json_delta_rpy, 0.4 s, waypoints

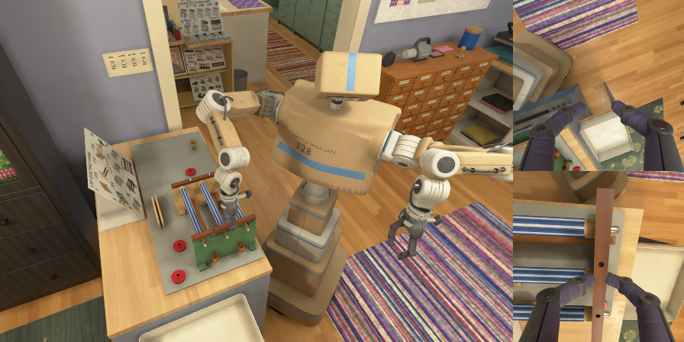R 439 -185 202, 3 0 -100, 56 83 2, 11, tips 0 -12 145, 0 16 145. L 319 354 319, 17 0 -99, 79 60 13, 34, tips 0 26 146, 0 -25 147. Base. Camera 988 222 1116, -64 -35 -69, -51 86 3

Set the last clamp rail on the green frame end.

{"right": {"position": {"x": -0.1, "y": -0.2, "z": -9.5}, "rotation": {"roll": 0.0, "pitch": -0.1, "yaw": -0.4}, "grip": 0.01, "thumb": {"thumb_x": 0.0, "thumb_y": 26.6, "thumb_z": -15.8}, "index": {"index_x": 0.0, "index_y": -39.5, "index_z": -25.4}}, "left": {"position": {"x": 0.1, "y": 0.6, "z": -0.1}, "rotation": {"roll": -0.5, "pitch": 0.1, "yaw": -0.4}, "index": {"index_x": 0.0, "index_y": 0.1, "index_z": 0.0}}, "base": {"forward": 0.2, "left": 0.2, "turn_left": 0.0}}
